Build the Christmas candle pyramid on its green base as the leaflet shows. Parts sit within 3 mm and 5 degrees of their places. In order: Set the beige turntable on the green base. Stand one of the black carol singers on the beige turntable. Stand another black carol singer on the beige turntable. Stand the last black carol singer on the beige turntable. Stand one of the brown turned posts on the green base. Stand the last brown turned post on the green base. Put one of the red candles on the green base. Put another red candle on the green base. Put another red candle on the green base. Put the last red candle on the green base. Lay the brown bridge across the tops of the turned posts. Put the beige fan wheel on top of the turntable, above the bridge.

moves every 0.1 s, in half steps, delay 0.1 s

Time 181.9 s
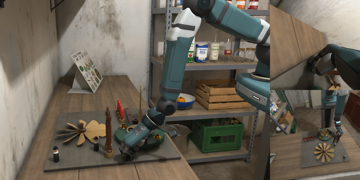C517 R496622448477593528418496444006t515531624i516560626m506544570e550487456

R499498498477530487500
R498500499476530489500
R499500502478530491500
R501500502478530491500
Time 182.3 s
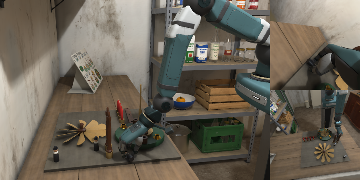C517 R496622447490598516407497463006t515531624i516560626m506544570e551486457

R500500500477532493500
R500500500476532495500
R499500502476532497500
R499500502478530497500
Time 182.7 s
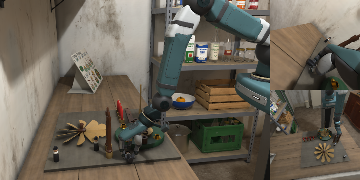C517 R497622447497600500401497485006t515531624i516560626m506544570e551486458

R499500502477530499500
R501500502475532501500
R501500502475532501500
R502502501476530503500
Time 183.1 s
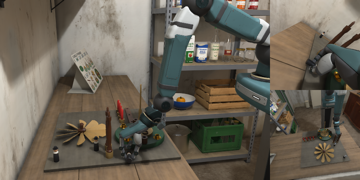C517 R497622446495599484400497508006t515531624i516560626m506544570e550486459

R500502500475528505500
R500502500475528507500
R499502502473528506500
R499502502472528508500
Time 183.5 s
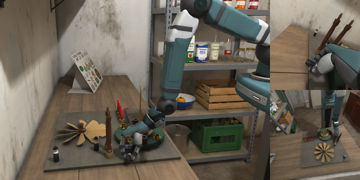C517 R496622446487594468404497529006t515531624i516560626m506544570e549488460

R500504500474526511500
R500504500473524513500
R500504500473524515500
R498504499472522517500
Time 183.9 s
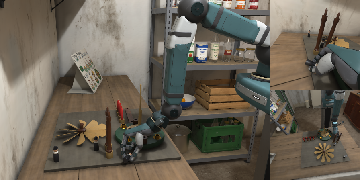C517 R496622445473585454412497547005t515532624i516560626m506544570e548492460

R497504497471520519500
R497504497471518519500
R496502499476514518500
R498486499484510512500
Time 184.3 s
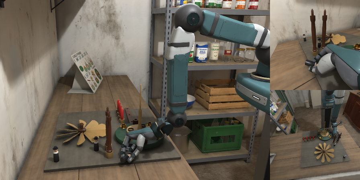C517 R495622444456570443419497559005t516532624i516560626m506544570e545499459

R500472500492504506500
R500468500497502503500
R500476500
R500488500
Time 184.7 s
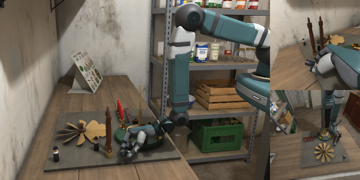C517 R494617444451564441421497562005t516532624i516560626m506544570e545499459

hold
hold
hold
R501496504506498500500
R503494511515494500500
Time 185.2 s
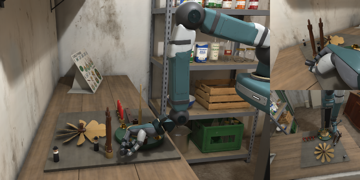C517 R494616444451564441421497562005t516532624i516560626m506544570e546497460

R507488519523490501500
R510486524530486503500
R511482526535484502500
R511482526535484502500
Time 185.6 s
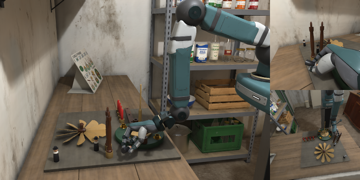C517 R496614448454572448418488555005t516532624i516560626m506544570e547494462

R513480527535484500500
R513480527537484501500
R512480529537484503500
R514482529537484503500
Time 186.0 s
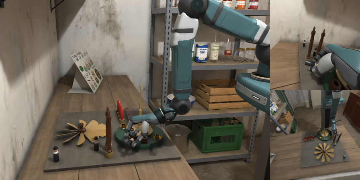C517 R498611454459584464412474540005t516532624i516560626m506544570e549488465

R515482527537484501500
R515482527535484500500
R517484528535484502500
R517486528537484503500
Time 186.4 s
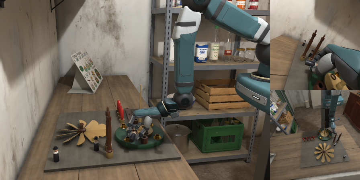C517 R501607461461590482409465522005t516532624i516560626m506544570e552483468

R517488528537484501500
R515488527537484501500
R515488526535484502500
R517492526535484502500
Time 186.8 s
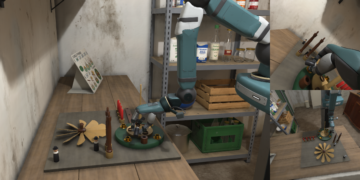C517 R505605467460592501408460501005t516532624i516560626m506544570e554479470

R517496526537484501500
R515496526537484501500
R516498524537484501500
R516500522537484503500
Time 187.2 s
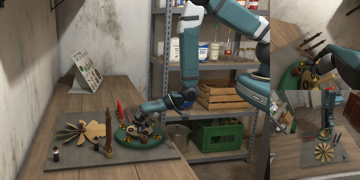C517 R508603473458589520410462480005t516532624i516560626m506544570e555478472

R515504519535484502500
R515506519535484500500
R513508519537484501500
R512510516537484501500
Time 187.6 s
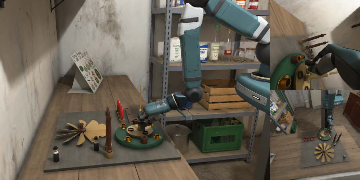C517 R511603478454580537414468460005t516532624i516560626m506544570e554480473

R511510514535484502500
R510510509535484502500
R508512507535484502500
R505512506534484500500
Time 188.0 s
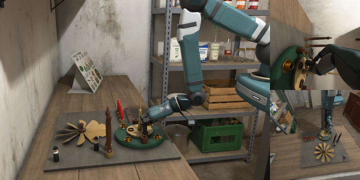C517 R513605481447568551420480444005t516532624i516560626m506544570e551484474

R503508503529486500500
R502506501521490500500
R502504501514494502500
R500504500508496500500
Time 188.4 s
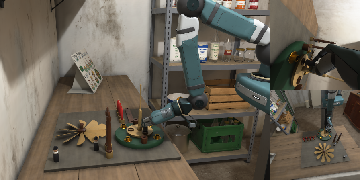C517 R513606482442557558426492433005t516532624i516560626m506544570e549488474

hold
R500500500
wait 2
R502502501
R502504501502500499500
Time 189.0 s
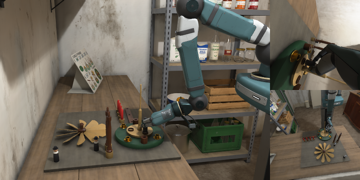C517 R513607482440555559427495431005t516532624i516560626m506544570e549489474

R502506501
R500508500
R500510500
R500512500
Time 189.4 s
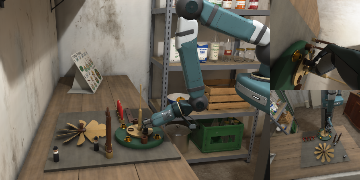C517 R514608482441554559428496431005t516532624i516560626m506544570e548490474

R500508500500500500500
hold
hold
Rt501503499i500497499
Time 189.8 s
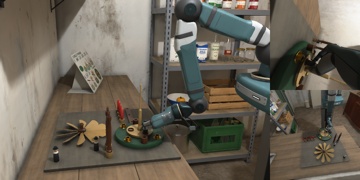C517 R514610482441554559428496431005t516532624i516560626m506544570e547492474

Rt500501500i500499500
Rt500499500i500501500
Rt500497500i500503500
Rt500495500i500505500
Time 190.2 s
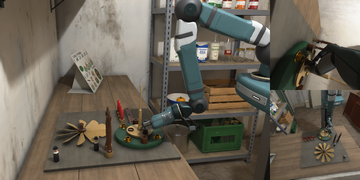C517 R514610482441554559428496431006t516531624i516561626m506544570e547492474

hold
Rt500498500i500505500m500500502
Ri499503500
Rm500500502
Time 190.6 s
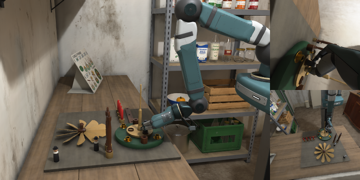C517 R514609482440554559428496431013t516527624i516565626m506544570e547492474

Rt499500500m500500502
R502498499t500498500i500502500m500500502
R509492490500498500500t499498500
R516484482500496500500t500497500i500503500m500500501
R521480477500494500500
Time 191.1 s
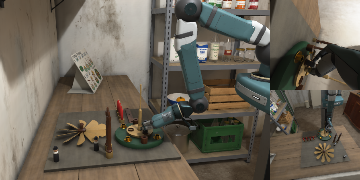C517 R514609482440554559428496431015t515526624i515568626m506544574e548491473

R521480479500494500500
R515484484
R509490490
hold
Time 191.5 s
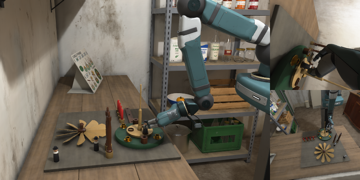C517 R518605477438554557431496428018t515524624i515570626m506544574e549488470

R501498498500500500500
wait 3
Rt500496501i500505501m500500505
Rt500485502i500517502m499501520
Rt500473501i503526501m497528544
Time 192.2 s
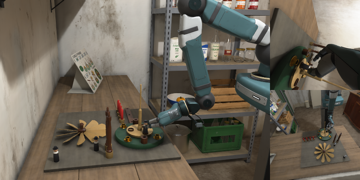C517 R519604477438555556431495428019t515523625i515571626m506544575e549487470

Rt500470498i507528497m497554545
Rt500478496i508519496m500555530
Rt500488497m503538508
Rm503518500
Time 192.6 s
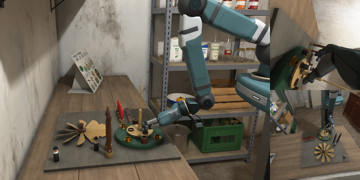C517 R519604477438555556431495428086t515493624i521599626m504588625e549487470

hold
Rt500502501i501502500m500499500
R499490496498500499500t500512502i501491500m500488500
R498472487494500498500
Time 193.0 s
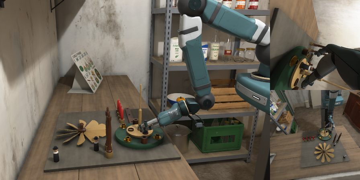C517 R519604477438555556431495428096t515488623i523601626m506605625e549487470

R481456486490502499500t500513501i500490500m500488500
R461446492484506497500t500508500i500492499m500488500
R433444501479510494500i500491500m500488500
R414442509476514491500t500503498i500490500m500488500
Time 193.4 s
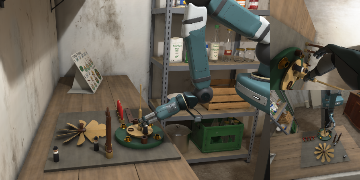C517 R515597474439559553430491429071t515503626i524590626m506589625e555477469

R400446514474518488500t500508499i500489500m500488500
R393450516472518488500t500510500i500489500m500495500
R398458513475518486500t500511500i500494500m500495500
R407468510476516484500t500511500i500495500m500497500
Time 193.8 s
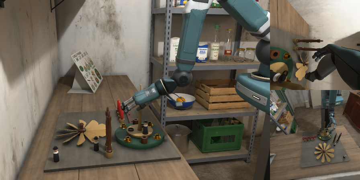C517 R496586477450572548421485440051t515510624i524576626m506575625e566465471

R412476507476516482500t500501500
R411482504477518479500t500501499i500497499m500496499
R413488499478516477500t500501500i500499500m500499500
R421496491479516473500t500504500i500499500m500499500
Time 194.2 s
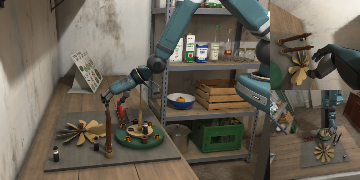C517 R477581478466585540413487453040t515516624i524571626m506572625e566464472

R434508484480516471500t500505500i500501500m500501500
R446518479480516469500t500503500i500499500m500499500
R460528473483516468500t500502500i500501500m500501500
R474536469485516466500
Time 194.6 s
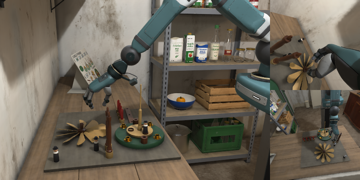C517 R464583475489595529406500465035t515521624i524571625m506572625e559472471

R485544466485516466500m500501500
R495550463487518467500
R502552465488518469500
R507552469490520472500
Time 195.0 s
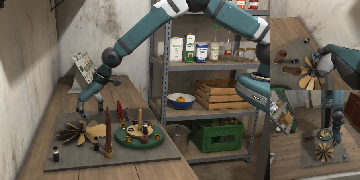C517 R461592468516597519405520475035t515522624i524572626m506572625e551484469

R509550476490522476500
R508544481492522479500
R505536489494520484500
R504528495495520488500
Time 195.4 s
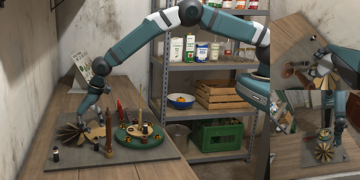C517 R463602463536593509408537488035t515522624i524572626m506572625e546495467

R502520499496516493500
R502514501497512497500
R500506500498506499500
hold
